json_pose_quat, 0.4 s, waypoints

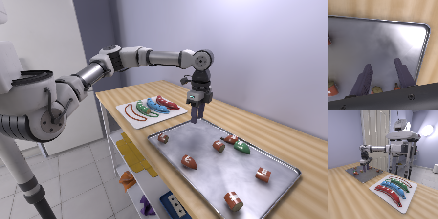R 733 -67 78, 0 1 -100, 95 32 0, 44. Base. Camera 326 -458 379, 49 76 -43, 84 -55 -2
{"arm": {"position": [0.733, -0.067, 0.078], "rotation": [0.005, -0.584, -0.812, -0.005], "gripper": 0.044}, "base": [0.000, 0.000, 0.000]}

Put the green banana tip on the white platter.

{"arm": {"position": [0.784, -0.222, 0.062], "rotation": [0.003, -0.615, -0.788, -0.001]}}
